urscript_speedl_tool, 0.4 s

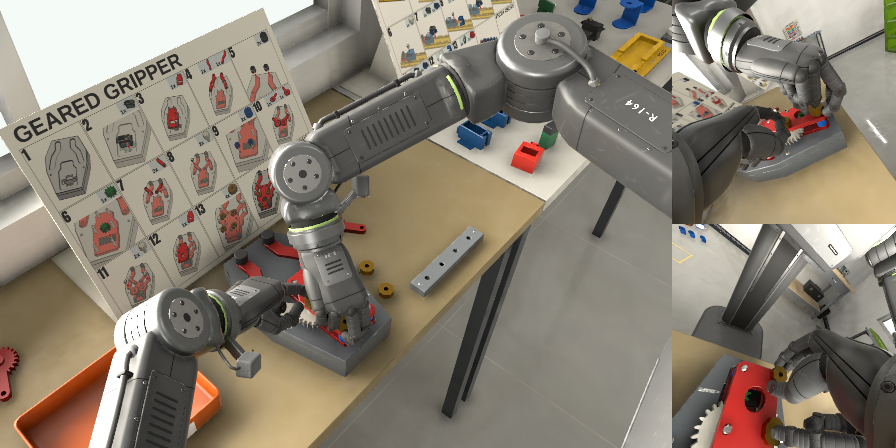R 20 623 430, 0 100 0, 45 0 -90, 19, tips 15 23 104, 20 54 105, 6 55 105, -9 36 47, -18 35 42. L -54 635 427, 32 94 9, -40 22 -89, 0, tips 27 -65 79, 25 -92 102, 4 -33 53, -8 -32 49, -19 -32 46. Base. Camera 701, 1 72 69, 100 -1 0

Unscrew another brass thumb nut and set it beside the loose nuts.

speedl(in_tool([0.000, 0.000, -0.003, 0.01, 0.01, 1.83]), a=5) # right
rq_move(183) # right
set_thumb([0.001, -0.008, 0.001]) # right
set_index([0.000, 0.005, 0.000]) # right
set_middle([0.000, 0.006, 0.000]) # right
set_ring([0.000, 0.000, 0.000]) # right
set_little([0.000, 0.000, 0.000]) # right
speedl(in_tool([0.000, 0.001, 0.000, 0.00, 0.00, 0.00]), a=5) # left
rq_move(255) # left
set_thumb([0.000, 0.000, 0.000]) # left
set_index([0.000, 0.000, 0.000]) # left
set_middle([0.000, 0.000, 0.000]) # left
set_ring([0.000, 0.000, 0.000]) # left
set_little([0.000, 0.000, 0.000]) # left
set_base([0.000, 0.000, 0.000])
